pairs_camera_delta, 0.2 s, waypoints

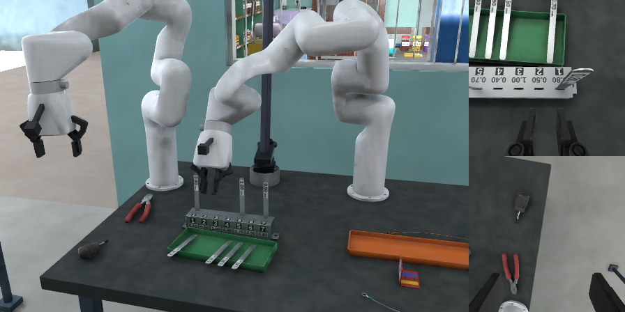R -437 -12 1181, 6 95 30, -99 2 14, 89. L -69 81 1323, -13 97 -19, -96 -8 27, 22. Camera 636, -2 -94 -35

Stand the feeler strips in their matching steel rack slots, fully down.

R: position x=+0 y=+0 z=+0 | L: position x=+43 y=+2 z=-11 rotation rx=+0.7 ry=+0.1 rz=-0.3
